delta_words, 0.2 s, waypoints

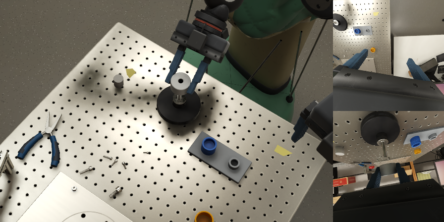R 74 942 598, -40 58 -71, 87 0 -49, 41. L 282 735 330, 0 100 0, 64 0 -77, 110. Camera 1929, 4 87 49, 100 -5 0

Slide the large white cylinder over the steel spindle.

R right 3 down 9 away 6 tipnear 3 tipleft 2 close 39 L right 0
